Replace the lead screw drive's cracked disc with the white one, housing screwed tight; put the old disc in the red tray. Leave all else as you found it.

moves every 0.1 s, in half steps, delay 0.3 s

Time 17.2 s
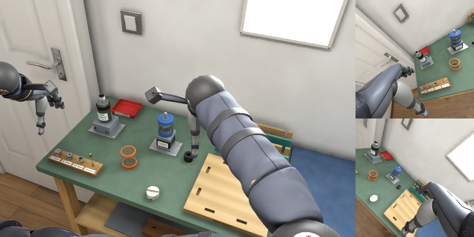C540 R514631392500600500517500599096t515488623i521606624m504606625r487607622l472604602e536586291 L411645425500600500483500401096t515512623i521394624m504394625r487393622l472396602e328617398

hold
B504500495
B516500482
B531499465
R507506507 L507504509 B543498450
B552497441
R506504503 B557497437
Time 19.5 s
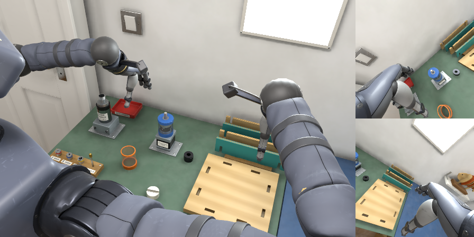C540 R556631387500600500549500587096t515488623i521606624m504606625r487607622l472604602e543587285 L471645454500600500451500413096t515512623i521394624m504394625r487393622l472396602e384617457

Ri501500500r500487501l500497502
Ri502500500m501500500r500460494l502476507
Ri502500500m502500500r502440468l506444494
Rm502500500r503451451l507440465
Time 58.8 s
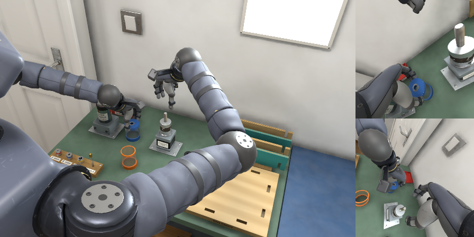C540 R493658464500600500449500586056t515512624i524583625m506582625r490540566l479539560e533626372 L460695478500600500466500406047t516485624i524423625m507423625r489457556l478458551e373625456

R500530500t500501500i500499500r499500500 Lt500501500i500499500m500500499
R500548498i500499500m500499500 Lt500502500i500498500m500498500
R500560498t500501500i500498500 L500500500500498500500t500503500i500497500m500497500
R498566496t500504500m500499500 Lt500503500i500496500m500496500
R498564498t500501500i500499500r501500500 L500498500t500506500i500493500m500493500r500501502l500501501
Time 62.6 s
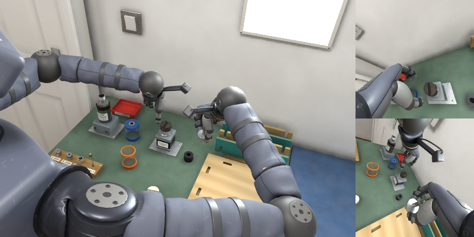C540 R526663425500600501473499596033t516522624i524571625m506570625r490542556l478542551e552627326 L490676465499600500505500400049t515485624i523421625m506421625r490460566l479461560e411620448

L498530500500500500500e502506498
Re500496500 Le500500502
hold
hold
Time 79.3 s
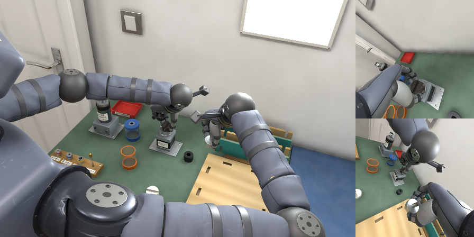C540 R528663422500600500476500597033t516522624i523570625m506570625r490543556l478542550e553626323 L495684464500600500550500413032t515477624i524430625m505430625r490460562l479461556e427625436

L451478559500502500500t502481495i499510498m500510497r500499497l500499498
L438488576500504500500t501486497i499508498m500508498l500499498
L431498584t501489498i499506499m500506498e437488542
Rt501524493i498488497 L431506586500504500500m500507498r500499499l500499499
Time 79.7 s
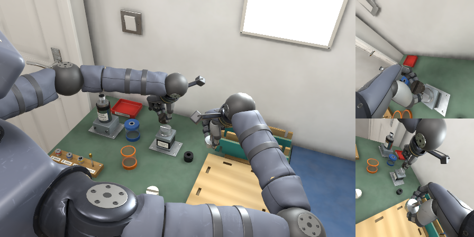C540 R528663422500600500476500597033t516522624i523570625m506570625r490543556l478542550e553626323 L490677469500600500549500413033t515478624i524430625m506430625r490460559l479460553e423622440

L431512586t502483496i498508498m500509497
L431520584500504500500t502478494i498511497m500511496r499499499l500499499
L431526584t502475494i498512497m499512496r499499499
Rt501525493i499487497 L433532582500502500500t503473492i499513496m499514495e455508514
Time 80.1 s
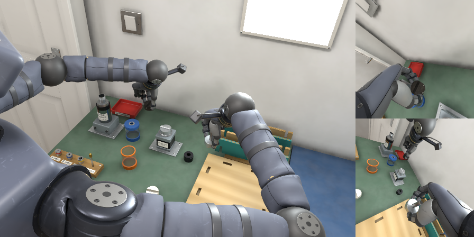C540 R528663423500600500476500597033t516522624i523571625m506570625r490543556l478542550e553626323 L475677488500600500547500412034t515479624i524430626m506430625r490458557l478459552e410620449

L435538580500504500500t503472492i498514496e463510511
L440546576r500499500e470516505
L449558563502502500500t503473492
L462562548502502500500t502474493i499512497m500512496
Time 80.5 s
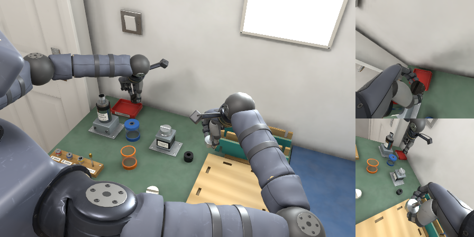C540 R528663423500600500476500597033t515522624i523570625m506570625r490543556l478542550e553626323 L460683506500600499545500411033t515479624i524431625m506430625r490458556l478458551e398622453

L478554526t502475493
L493540509t502476493i499511497m500511496
Rt501523493i498488496m501489496 L500520500t502478494
L500504500t502479495i498510498m501510497
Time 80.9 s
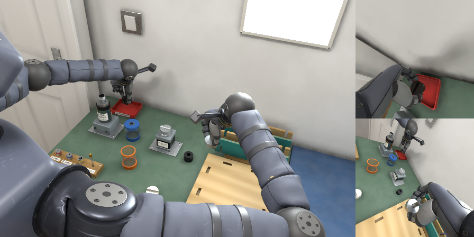C540 R528663423500600500476500597033t515522624i523570625m506570625r490543556l478542550e553626323 L450696519500600499543500410033t515479624i524431625m505431625r490457556l478458551e394628453

hold
Rt502527492i499487497m499488496 Lt502480495
Rt503530490i498486496m499486495 L500502498t502481496i499509498m500509497
L502516498
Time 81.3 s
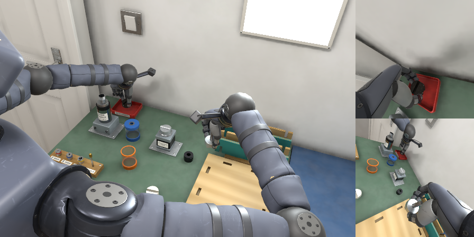C540 R528663422500600500476500597034t515522624i523570625m507570625r490543556l478542550e553626323 L450700519500600500543500410034t515479624i524430625m506430625r490457556l478458551e395631452

Ri498485496 L502528498
Rt503529491 L502530498
L500524500
L500514500
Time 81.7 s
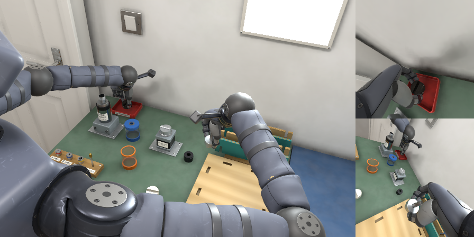C540 R528663422500600500476500597033t515522624i523570625m506570625r490543556l478542550e553626323 L450702519500600500543500410034t515479624i524430625m507430625r490457556l478458551e396631452

Rt502527492i498487497m500487496
Rt502526492
Rt502525493m500488496
Rt502524493i499488497 L500500500t501486497i499507498m500507498
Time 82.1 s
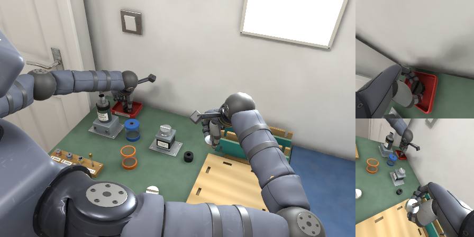C540 R528663423500600500476500597033t515522624i523570625m506570625r490543556l478542550e553626323 L450707519500600500543500410034t515479624i524430625m507430625r490457556l478458551e398634451

Lt500495499i500502499m500502499
Rt502523494 Lt500501500i500499500m500499500
Lt500502500i500498500m500498500
Rt502524493 Lt500503500i500497500m500497500
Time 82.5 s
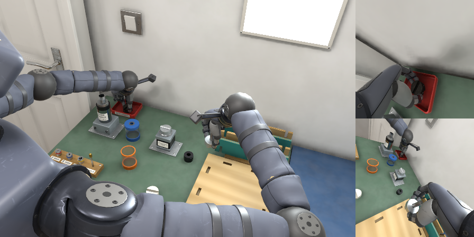C540 R528663422500600500476500597033t515522624i523571625m506570625r490543556l478542550e553626323 L450707519500600500543500410034t515479624i524430625m507430626r490457556l478458551e398634450

Lt500504500i500496500m500496500
L500494500t500502500i500495500m500496500r500502503l500502504
L500478500i499497500r500501503l500501503
Rt503525493i498487497 L500460498t500502500i499496500m500496500r500502507l501502506
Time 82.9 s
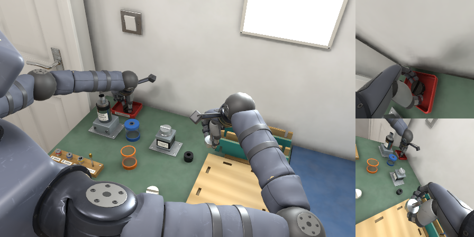C540 R528663422500600500476500597033t515522624i524570625m506570625r490543556l478542550e553626323 L450707519500600500543500410040t515482624i525427625m507427626r490457556l478458551e398634450

L501444488500506500500t500504500i499494500m500494500r500500504l501500503e467464517
L506436471500516500500i500495500r500500504l500500503
L515442442500530500500r500500502l500500502
L525452414500540500500r500500502
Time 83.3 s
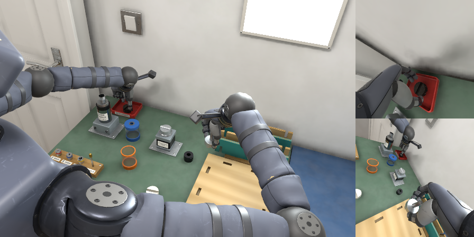C540 R528663423500600500476500597033t515522624i523571625m506570625r490543556l478542550e553626323 L451701518500600500542500409048t515485624i524422625m507422626r490459562l478460556e396632452

L529464397498542500500
L530476389498544500500r500501501l501500501e464482507
L532484387498544500500r500501501e474486504
L534490387498544500500e484494501
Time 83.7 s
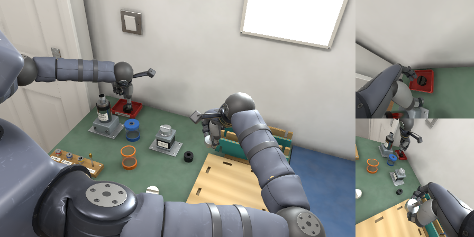C540 R528663422500600500476500597033t516522624i523571625m506570625r490543556l478542550e553626323 L455689504500600501520501402055t515488624i524418625m507418626r490459564l478461558e384625456

L534496385498544500500r500500501e496498500
L534498385498544500500e506500499
L532502387498542500500e512504499
L532504387500542500500e520504498
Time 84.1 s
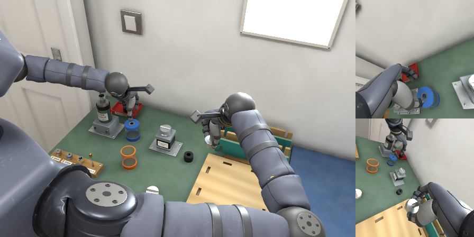C540 R528663422500600500476500597033t516522624i523571625m506570625r490543556l478542550e553626323 L462685479500600500487500401055t515488624i524418625m507418626r490460566l479461559e378622457

L534508387500544500500e526504498
Rt501524493i499488497 L534510387498544500500e532508495
L532514387498542500500e539510493
L530518387500542500500
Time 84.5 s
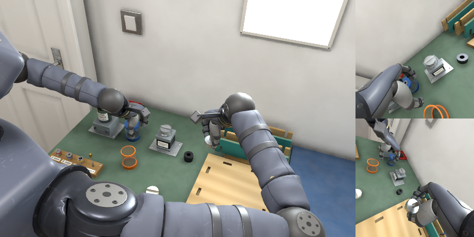C540 R528663422500600500476500597033t516522624i523571625m506570625r490543556l478542550e553626323 L469686454500600501456501410055t515488624i524418625m507418626r490460566l479461559e381623456

L532524389500544500500
L533528393498544500500
L528538403498542500500
L523544418500538500500e539524483
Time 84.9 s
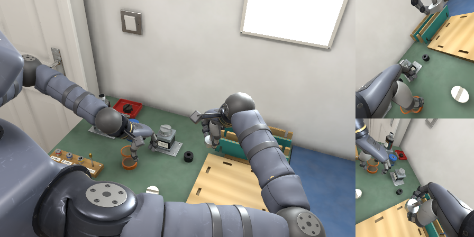C540 R528663422500600500476500597033t515522624i524570625m506570625r490543556l478542550e553626323 L476689429500600501429500430055t515488624i524418625m507418626r490460566l479461559e390625455

L514544449500526500500e527520486
L506538477500514498500e509518491
L501522494
hold
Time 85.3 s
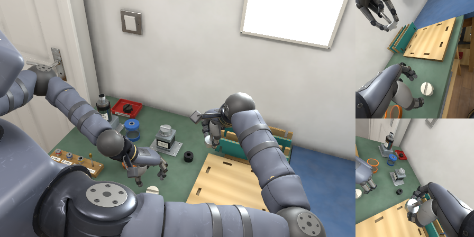C540 R528663422500600500476500597033t515522624i524570625m506570625r490543556l478542550e553626323 L482698410499600501411500454055t515488624i524418625m507418626r490460566l479461559e400631451

hold
hold
L500512500m499501500
L500526500t501492500i500504500m499504499r500500499
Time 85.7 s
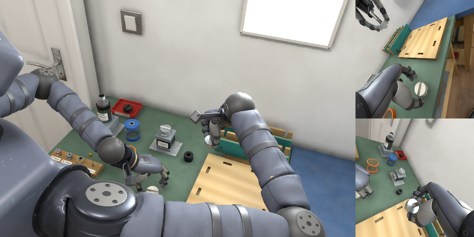C540 R528663423500600500476500597033t515522624i524570625m506570625r490543556l478542550e553626323 L483702408500600500410500457055t515488624i524418625m507418626r490460566l479461559e401633450

L500530500t500498500i500503500m500503500r500501500
L500526500t501490499i500505500m500505499r500500499l500500499
Rt503524494i498488497 L500516500t500502500i500499500m500499500r500500501l500501500
Li500499500m500499500
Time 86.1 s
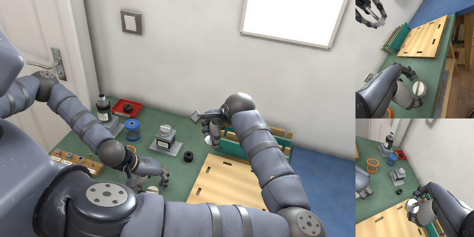C540 R528663422500600500476500597033t515522624i524570625m506570625r490543556l478542550e553626323 L483706408500600500410500457048t515484624i524421625m506421625r490460566l479461559e401636449

Ll500500501
hold
Lt500495500i500504500m500504500
Rt501523493 Li500511500m500510500
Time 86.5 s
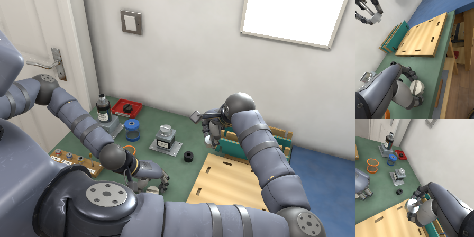C540 R528663422500600500476500597033t516522624i524571625m506570625r490543556l478542550e553626323 L483708408500600500410500457048t515484624i524421625m506421625r490460566l479461559e401637448

L498500500500502500500t500495500i500505500m500505500r500500499
Lt500496500i500505500m500505500
L500500500t500493499i500504499m500503499
Lt502476494i499513497m500512496r500500498l501500498
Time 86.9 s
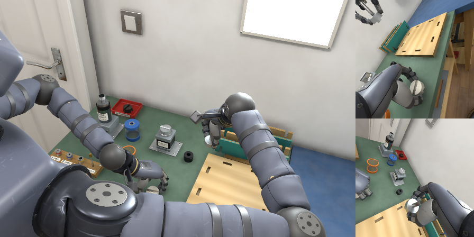C540 R528663422500600500476500597033t516522624i524571625m506570625r490543556l478542550e553626323 L483708408500600500409500458038t515481625i524428625m506428625r490460567l478461560e400637448

Rt502524493 Lt504461485i498520494m499519492r500500497
Lt504457482i497522493m499521491r500500497l501500497
L500496500i497523493m499521492r500500497
L500480500500498500500t504461484i497522493r500500497l501500497
L500462502500496500500t503466488i497519495m500517494r500500497
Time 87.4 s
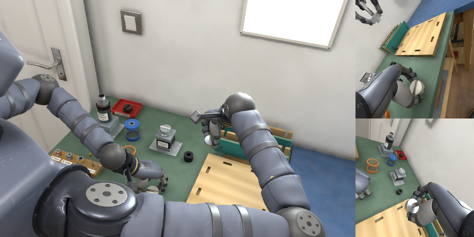C540 R528663422500600500476500597033t516522624i524571625m506570625r490543556l478542550e553626323 L483709408500600500409500458033t516478624i525430625m506430625r490460564l479461558e400637449

L501442514500486500500t502472491i497515496m501514495r500500497l500500498e505466510
L505426530500472500500t501479494i497512497m501510497r500499497l500500498e509458509
L508422549500460500500t501485496i498509498m500508498l500500498e507462507
L512428567500450502500t501489498i499507499m500506499r500499498l500499498e508466505
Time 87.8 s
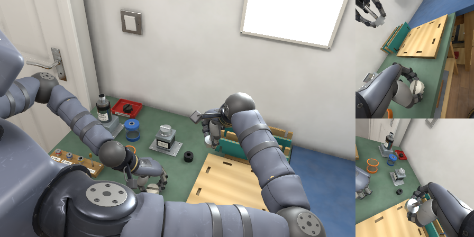C540 R528663422500600500476500597033t516522624i524571625m506570625r490543556l478542550e553626323 L483704409500600500410500457032t515477624i525431625m505430625r490460561l479461555e400636449

L516436585500440502500t501489498i499506499e514472501
L518444595500434500500t501484497i499509498m500508498r499499499l500499499e516476499
L519456601500430500500t502479495i498510497m500509497l500499499e522484494
L519464605500428500500t502477494i498511497m500510496r500499499e529488489
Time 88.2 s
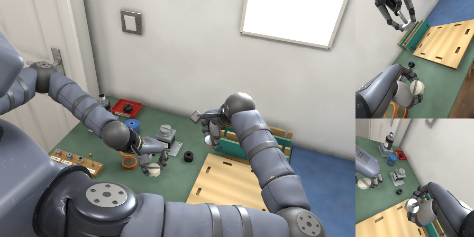C540 R528663422500600500476500597033t516522624i524571625m506570625r490543556l478542550e553626323 L485687421500600500430500429034t515479624i524430626m506430625r490459557l479460552e403626451

L519474607502426500500t502477494r500499499l500499499e537490485
L519484607502424500500t502475493i498512497m500511496r500498499e546494478
L516500595502430500500t502474493
L513516575502442500500i498513497m499512496
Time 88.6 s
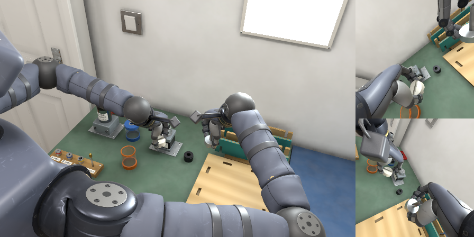C540 R528663422500600500476500597033t516522624i524571625m506570625r490543556l478542550e553626323 L489678441500600499470499405033t515479624i524431625m506430625r490458557l478459551e407623450

L508526545502462500500
Rt501524493 L504530520502480500500
L501520506502492500500t502476494i499512497m500511497
hold
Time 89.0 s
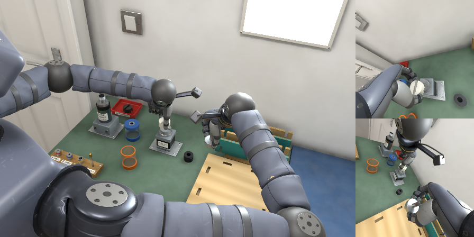C540 R528663422500600500476500597033t516522624i524571625m506570625r490543556l478542550e553626323 L492679463500600500525500403033t515479624i523431625m506431625r490457556l478458551e418625443

Lt501478494i499511497m501510497
Lt501479495m501509497
L500500500t501481496i498509498m500508497
L500506502500504500500t501482496
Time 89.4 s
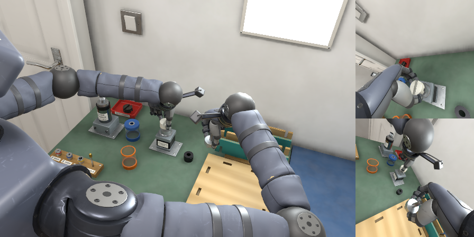C540 R528663422500600500476500597033t516522624i524571625m506570625r490543556l478542550e553626323 L493682464500600500531500405033t515479624i524431625m505431625r490457556l478458551e420626442

L500512502500508500500
L498516500500508500500i499509498
L500514500
Lt501480495
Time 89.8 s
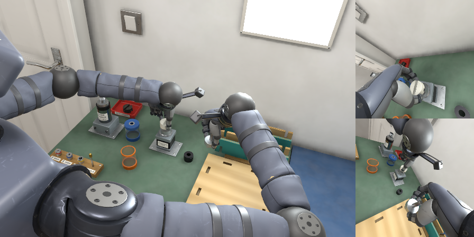C540 R528663422500600500476500597033t516522624i524571625m506570625r490543556l478542550e553626323 L493683464500600500529500404034t515479624i523431626m506430625r490457556l478458551e420626442

hold
Lt501479495i499510497m500509497
Lt502478495i499511497m500510497
Lt501483496i499508498m500508497
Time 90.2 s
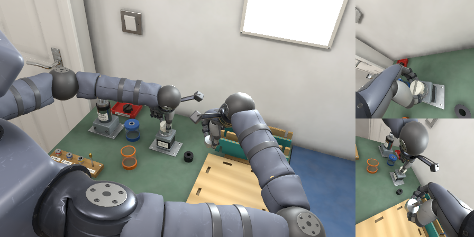C540 R528663422500600500476500597033t516522624i524571625m506570625r490543556l478542550e553626323 L493685464500600500526500403033t515479624i524431626m506430625r490457556l478458551e419628442

L498500500500498500500t500494499i499503500m500503499
Lt500501500i500499500m500499500
Lt500502500i500498500m500498500
Lt500503500i500497500m500497500
Lt500504500i500496500m500496500
L500496500t500507500i500491500m500492500r500502504l500502504
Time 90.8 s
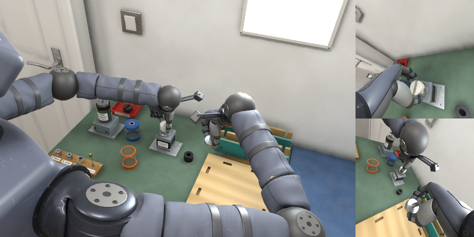C540 R528663422500600500476500597033t516522624i524571625m506570625r490543556l478542550e553626323 L493685464500600500527500404036t515481624i524429626m506429625r490457556l478458551e419628442

L500480500t500504500r500501503l500501503
R498498502 L498464500500502500500t500501500i500497500m500497500r500502506l501502506
R487498513500496500500 L483462508500510500500t500507500i500492500m500491500r500501504l501500503e474474522
R474496528500494500500 L463468515500522500500t500509500i500491500m501491500r500500504l500500503
R458496550500490500500 L436482528498534500500r500500502l500500502
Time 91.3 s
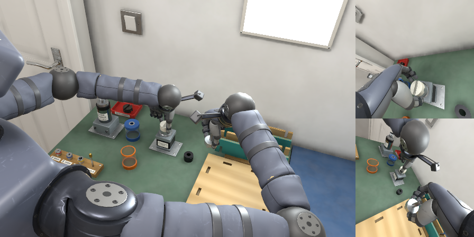C540 R528663422500600500476500597033t516522624i524571625m506570625r490543556l478542550e553626323 L493684464500600500527500404051t515487624i524421626m506421625r490458559l478460553e419627442

R443496565500488498500 L413496536498544500500r500500502
R432498576500486498500 L401512541500548500500t500501500m500499500r500500502l501500501e358492547
R429498583500486500500 L401524539500548500500r500500502l501500501e360494532
R431504582502484500500 L416536531500542500500r500501501
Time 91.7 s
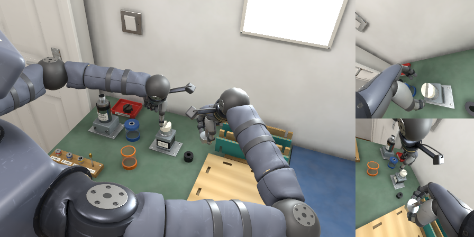C540 R523663428499600500471500596033t516522624i524571625m506570625r490543556l478542550e552628330 L485677467500600500511500401067t515494624i524412626m506412625r490459563l478460557e407623450

R433510580502484500500e460502590 L438542524498534500500r500501501l500501501
R435520578500486500500 L463544513498522500500
R438526574502488500500 L484538505500510500500
R451540557502490500500 L496524502
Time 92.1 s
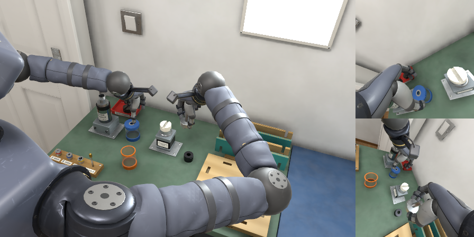C540 R508663446500600500461500592033t516522624i524571625m506570625r490543556l478542550e546630351 L465682476500600500477500403069t515495624i524411626m507411625r490459566l479460559e378623457

R467546539502492500500 L500506500
R484544520502494500500
R495536507
R500520500
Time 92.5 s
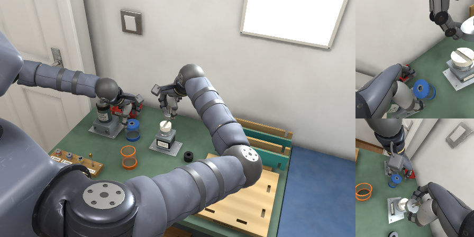C540 R495669461500600499452501588033t516522624i524571625m506570625r490543556l478542550e535632368 L460690478500600500466500406069t515495624i524411626m507411625r490460566l478461560e371625456

hold
hold
R500500500
L500502500t500496500i500503500m500503500
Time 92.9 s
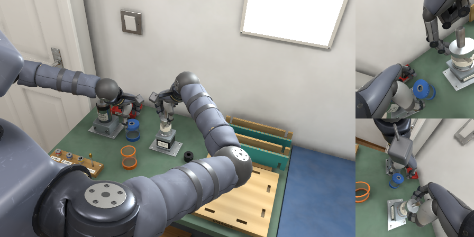C540 R493677464500600500449500586033t516522624i524571625m506570625r490543556l478542550e532636370 L460690477500600500466500406069t515495624i524411626m507411625r490460566l478461560e371625456

R498508500500498500500 L500512500t501489500i499505500m500505499r500500499l500500499
R498514502500496500500 L502522500t500497500i500502500m500503500r499500500l501500500
R498516502 L502524500t501488499i499506499m500507499r500500499l501499499
R500514500 L500522498t500503500i500500499m500499501r500500501l500500501
L500514498i500499500
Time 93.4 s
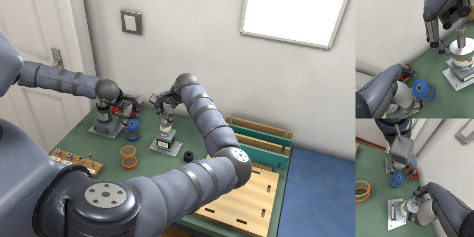C540 R492678464500600500449500586033t516522624i524571625m506570625r490543556l478542550e532636370 L460691478500600500467500406059t515489624i524415626m506415625r490460566l478461559e371626456

Lt499507500
R500500500 Lm500499500
Lt500501500
Rt500518495i499491498m500490496 Lt500495500i500504500m500505500
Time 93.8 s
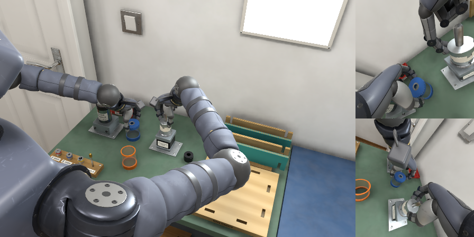C540 R492681465500600500448500585033t516522624i524571625m506570625r490543556l478542550e531637370 L460695477500600500466500406060t515490624i524415625m507415626r490460566l478461560e372628456

Rt500506499i500497499m500497499 L500500500500502500500i500505500
R500500500500498500500t500499500i500501500m500501500 Lt500495500i500505500m500505500
Rt500498500i500502500m500502500 Lt500496500i500505500m500506499
Rt500497500i500503500m500503500 Lt500496500i500505500
Rt500497500i500504500m500504500 Lt500499500i500501500m500501500
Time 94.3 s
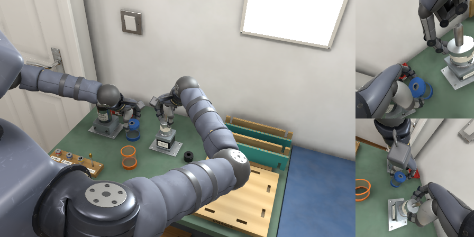C540 R492681465500600500448500585035t515521624i524571625m506571625r490543556l478542550e531637370 L460695477500600500466500406054t515488624i524419625m506419626r490460566l478461560e372628456

R500496500t500494500i500506500m500507500r500498503l500498504 Lt501482497i499507499m500507498r500500498l501499498
R500482498t500496500m500505500r500499503l500499503 Lt503465491i499515497m499516495r500500497
R500462498r500498506l501498505 L498496500t504455484i498522495m499522492r500500497l501500497
R500442500r500499504l501499503 L498480500t503459487i498521496m499521494r500500497l501500497
